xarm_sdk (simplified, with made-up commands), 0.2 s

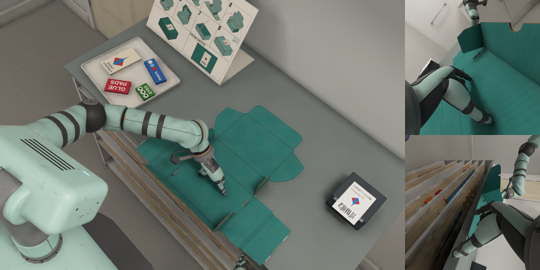R 383 -262 7, 71 -8 -70, 16 99 5, 61, tips 13 -10 103, 13 89 104, 5 37 63. L 483 1 11, 0 -1 -100, -9 100 -1, 60, tips 13 11 102, 13 -86 104, 5 -37 63. Base. Camera 77 -314 1110, 39 36 -85, 72 -69 4
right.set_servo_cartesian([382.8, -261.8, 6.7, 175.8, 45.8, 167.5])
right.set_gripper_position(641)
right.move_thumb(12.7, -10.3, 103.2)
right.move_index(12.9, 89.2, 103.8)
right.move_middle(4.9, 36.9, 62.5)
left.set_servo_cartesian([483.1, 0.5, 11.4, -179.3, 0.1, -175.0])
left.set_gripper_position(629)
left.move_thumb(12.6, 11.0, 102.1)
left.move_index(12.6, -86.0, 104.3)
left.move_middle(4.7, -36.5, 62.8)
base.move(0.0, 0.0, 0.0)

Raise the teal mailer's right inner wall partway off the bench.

right.set_servo_cartesian([401.4, -261.3, -15.7, 175.7, 46.3, 167.1])
right.set_gripper_position(636)
right.move_thumb(12.6, -10.6, 103.7)
right.move_index(13.0, 88.6, 104.2)
right.move_middle(4.9, 36.8, 62.5)
left.set_servo_cartesian([482.9, 2.2, 2.5, -179.3, -0.1, -174.8])
left.set_gripper_position(473)
left.move_thumb(16.0, 5.4, 103.3)
left.move_index(14.9, -73.7, 106.9)
left.move_middle(4.7, -36.6, 62.8)
base.move(0.1, 0.0, 0.0)
